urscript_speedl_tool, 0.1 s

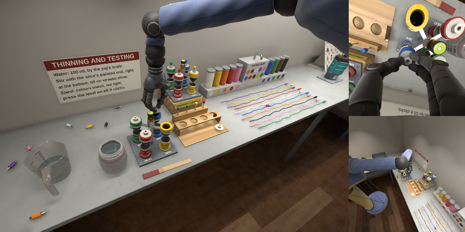R -57 497 675, 0 100 0, -73 1 -68, 9, tips 0 -17 177, 15 14 177, -15 14 178. Base. Camera 695, 4 63 77, 100 -7 0

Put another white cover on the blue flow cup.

speedl(in_tool([0.002, 0.002, 0.006, 0.02, -0.04, 0.01]), a=5)
rq_move(255)
set_thumb([0.000, 0.000, 0.000])
set_index([0.000, 0.000, 0.000])
set_middle([0.000, 0.000, 0.000])
set_base([0.000, 0.000, 0.00])
